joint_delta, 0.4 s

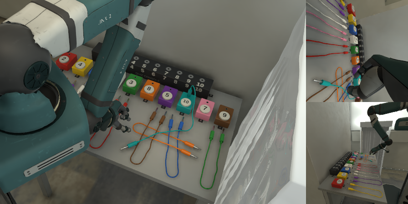R joints -19 84 136 -92 -48, 354 86 843, 51 -30 -81, 56 82 5, 16, tips 15 25 124, 15 68 126, 6 43 74. Torso joints 831. Base. Camera -12 -411 1653, 46 48 -75, 79 -60 9

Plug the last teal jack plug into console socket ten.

R496608402495509501t500500500i500500500m500500500 B500500500
